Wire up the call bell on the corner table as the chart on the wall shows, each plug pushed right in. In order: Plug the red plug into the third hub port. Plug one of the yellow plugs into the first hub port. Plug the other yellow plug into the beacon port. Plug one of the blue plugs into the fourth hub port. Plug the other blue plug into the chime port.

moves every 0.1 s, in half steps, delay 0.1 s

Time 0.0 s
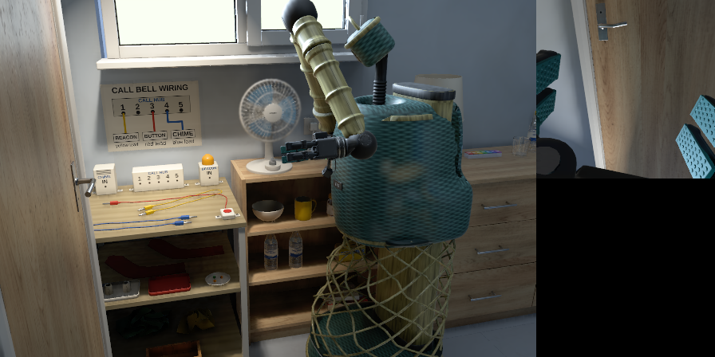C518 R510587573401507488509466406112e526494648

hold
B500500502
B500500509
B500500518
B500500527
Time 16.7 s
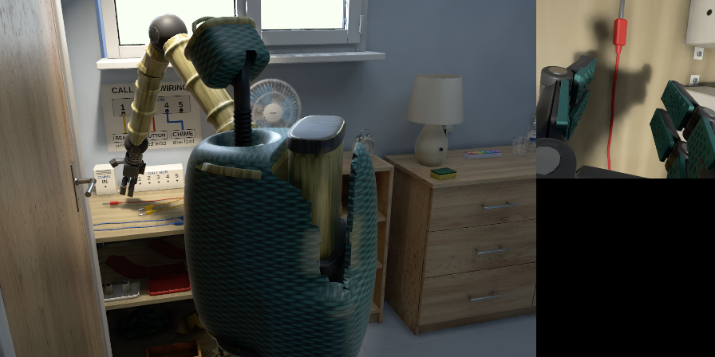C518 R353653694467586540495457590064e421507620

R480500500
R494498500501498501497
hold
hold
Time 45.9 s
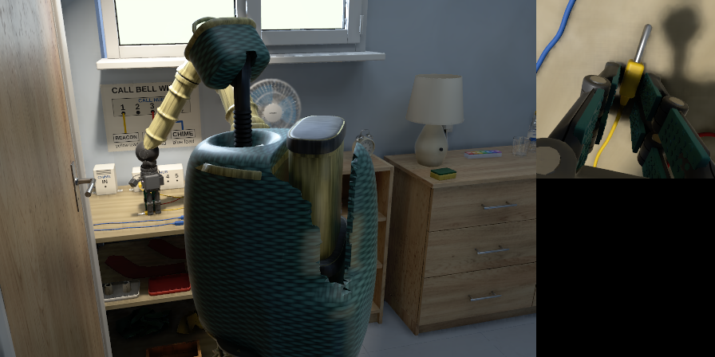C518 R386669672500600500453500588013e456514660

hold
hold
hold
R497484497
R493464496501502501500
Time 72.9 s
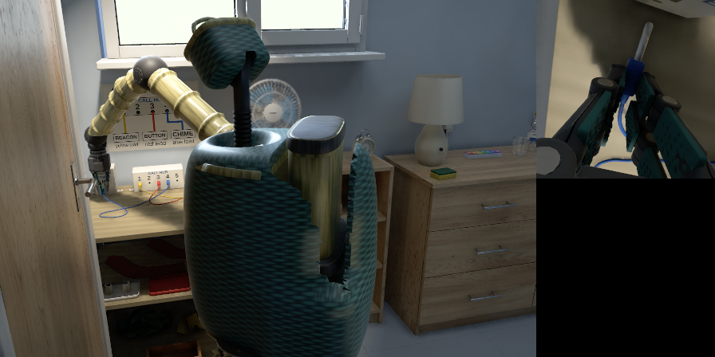C518 R327661706500600501597500523013e404537640

hold
hold
hold
hold
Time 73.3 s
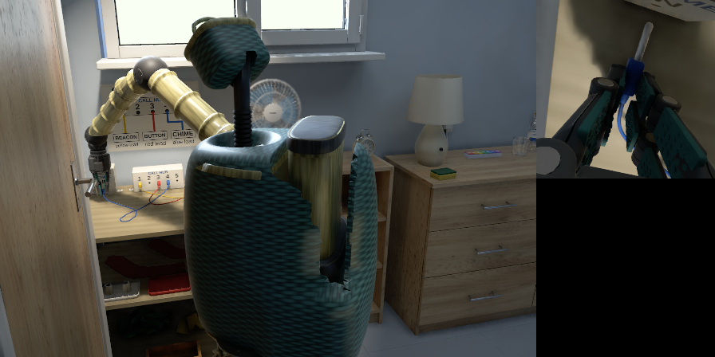C518 R327661706500600502597500523013e405537640

R500498500
R500498503
R499498507499500499500
R497500508
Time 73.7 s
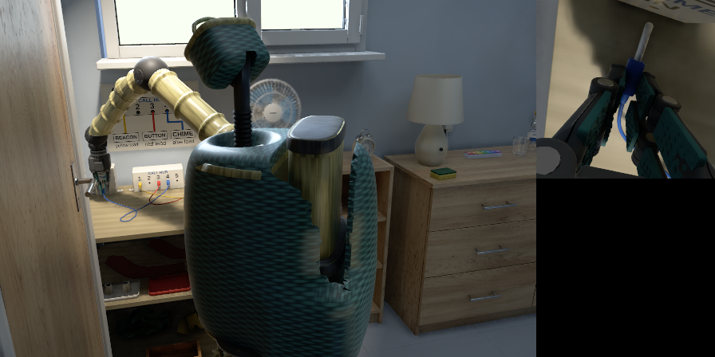C518 R327660707500600501597500523013e404537641

R496500510
R498498510
R498496510
R497498511
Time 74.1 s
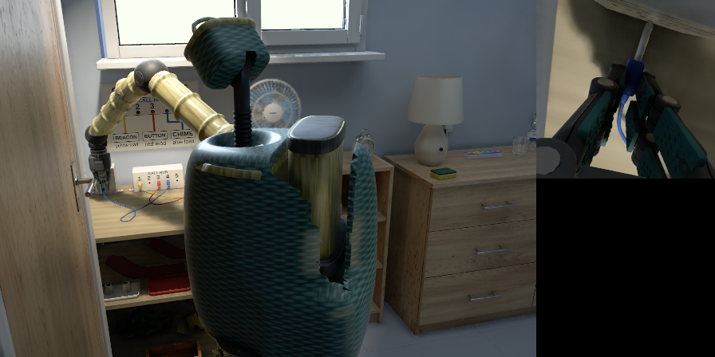C518 R327660710500600501597500523013e404539642

R496500510
R497500511
R498498510
R498498510
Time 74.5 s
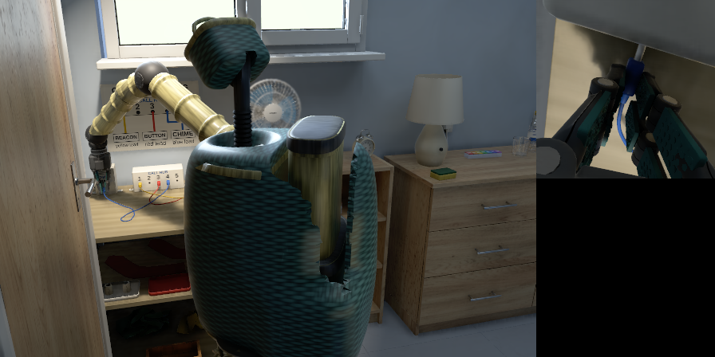C518 R326661712500600501597500523013e404541643

R497498511
R496498513501500501500
R497498511
R498498513
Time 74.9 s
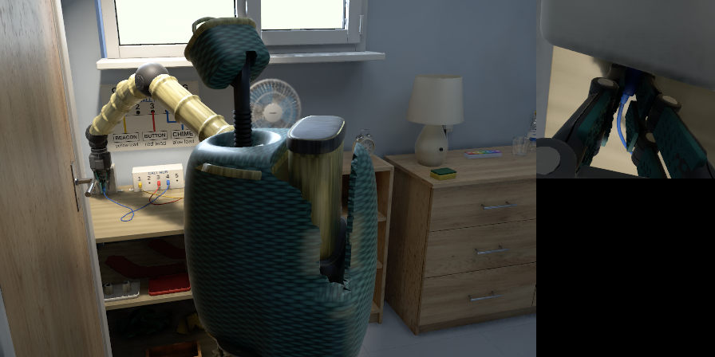C518 R326661714500600500597500523013e404542645

R496498516
R496498518
R494500520
R496498518
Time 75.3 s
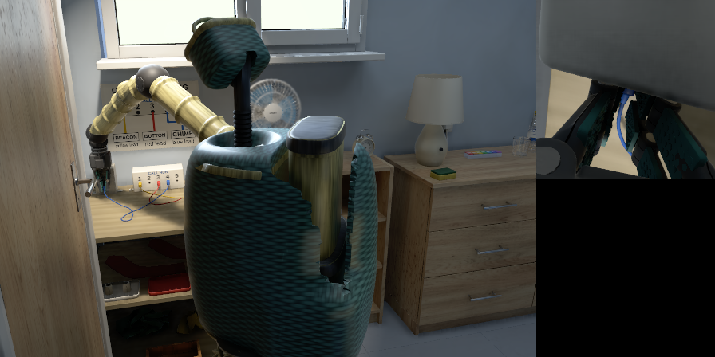C518 R325660716500600500597500523013e404544646

R497498517
R496498518
R494500520
hold
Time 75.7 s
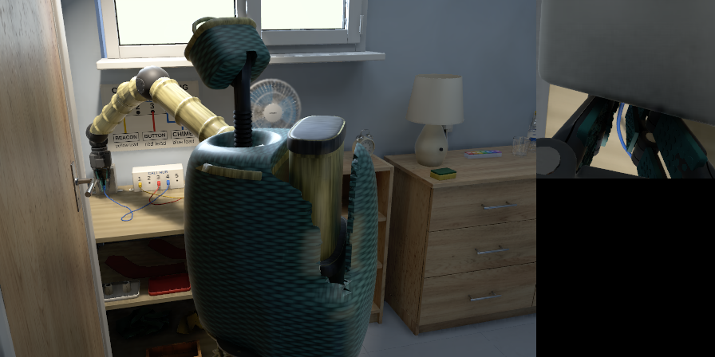C518 R325660717501600499597499523013e403546647

hold
R497500506
R501500496
R501500493
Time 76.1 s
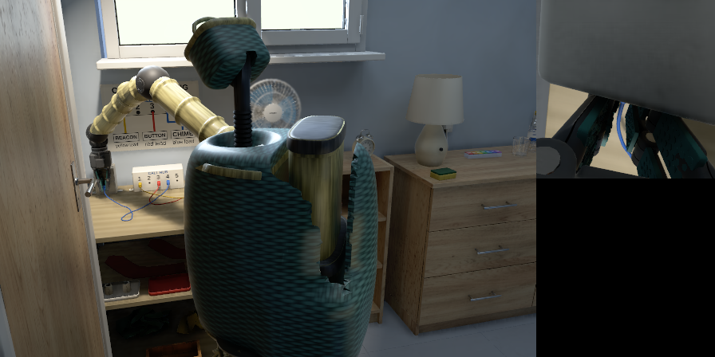C518 R325661717500600500597500523013e404544646

hold
hold
R501498499500500500500
hold
hold
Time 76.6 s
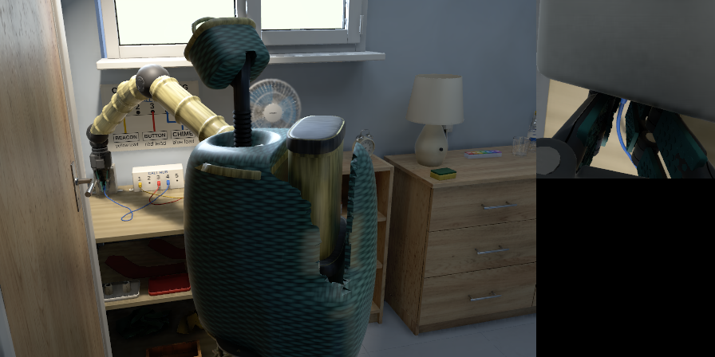C518 R325661716499600501597500523013e404544646

R500498497
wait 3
R500498497
R500498497500500500514
hold
R500498494
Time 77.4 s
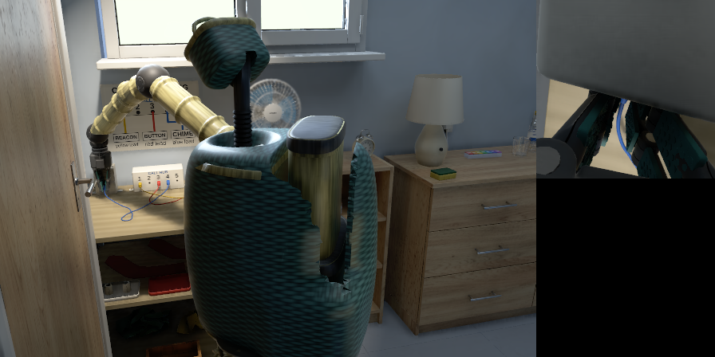C518 R325661716500600501597500523019e404544646

hold
R501494496
R504482493
R509466486501500504512
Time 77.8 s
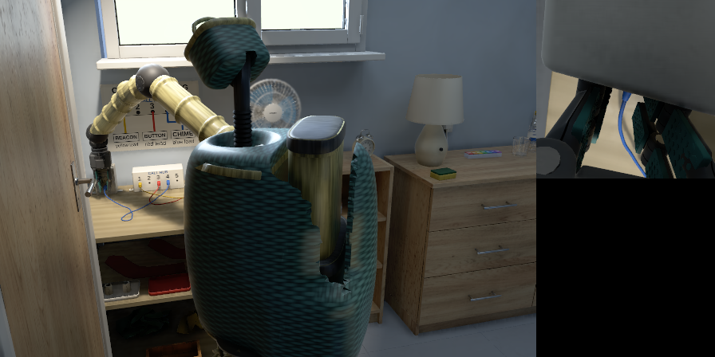C518 R325660716500600501597500523027e404542645

R523450469506500511500
R537442452510500518531
R549442441515500530500e563382438
R560448436519500537531e572380424
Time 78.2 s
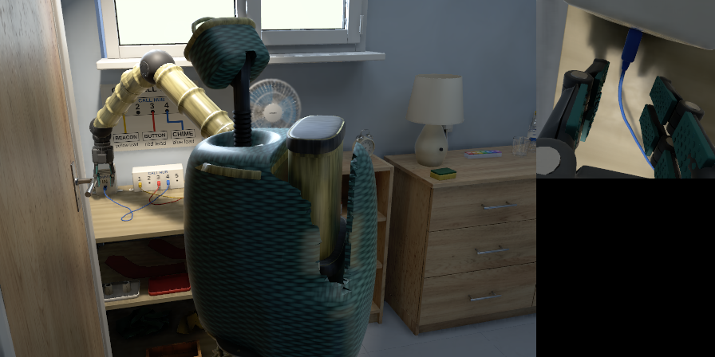C518 R331650708488599506597510524061e415522636

R567452437521500538500e591392447
R566456441519500537517
R550466454515500530500
R533480468511500520500
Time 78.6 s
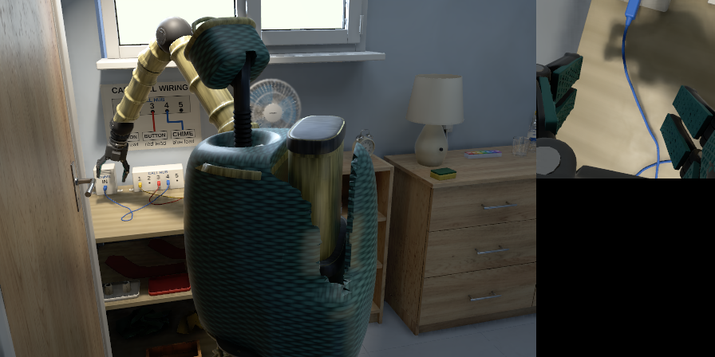C518 R344640695461589521590533527090e436502630

R514490483504500510500
hold
hold
hold
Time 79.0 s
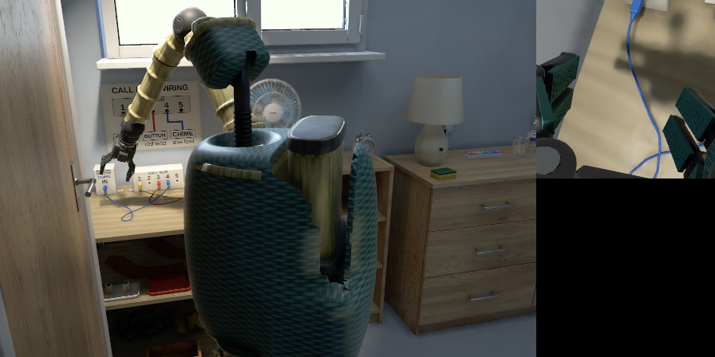C518 R347638692454586524588539528090e441500631

hold
hold
hold
hold
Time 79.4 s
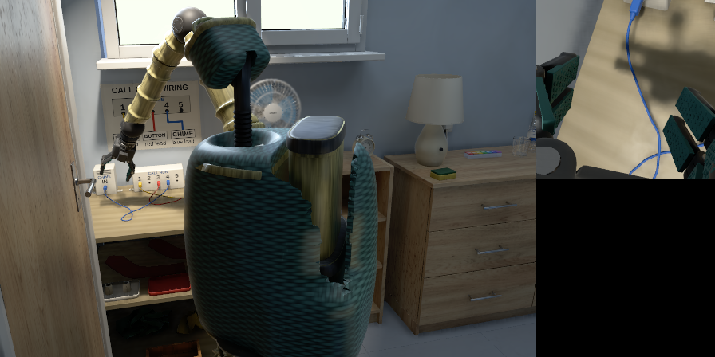C518 R347638692455586524588538528090e441500631

hold
hold
hold
hold
